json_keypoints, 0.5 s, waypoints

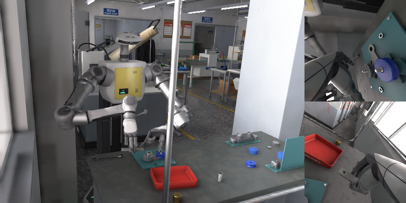R 599 -252 128, 0 0 -100, 87 -49 0, 17, tips 15 32 134, 26 65 135, 7 65 136, -11 46 60. L 564 -113 82, 34 -70 -63, 91 42 1, 74, tips 9 10 133, 17 -112 134, 7 -47 80, -11 -43 71. Camera 1575 -855 678, -78 57 -25, 58 81 4
{"right": {"points": [598.8, -251.1, 247.9, 582.9, -242.6, 127.9, 614.9, -260.6, 128.0], "thumb": [15.5, 31.9, 134.3], "index": [25.8, 64.8, 135.2], "middle": [6.9, 65.0, 135.6], "ring": [-10.8, 46.3, 60.1]}, "left": {"points": [523.4, -28.5, 157.2, 606.3, -93.3, 82.9, 521.4, -132.7, 81.6], "thumb": [8.7, 10.1, 133.0], "index": [16.7, -112.2, 134.1], "middle": [6.6, -47.0, 80.3], "ring": [-11.0, -43.4, 71.4]}}

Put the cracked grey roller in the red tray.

{"right": {"points": [598.9, -250.9, 248.0, 589.4, -246.1, 128.0, 608.6, -256.9, 128.1], "thumb": [13.5, 52.3, 128.2], "index": [24.4, 55.1, 131.7], "middle": [5.8, 54.5, 130.8], "ring": [-10.8, 45.6, 60.2]}, "left": {"points": [519.0, -29.4, 156.4, 594.9, -97.1, 77.5, 508.8, -133.4, 81.1], "thumb": [8.8, 9.9, 133.1], "index": [17.4, -112.5, 134.8], "middle": [6.2, -47.4, 80.6], "ring": [-11.0, -43.4, 71.3]}}
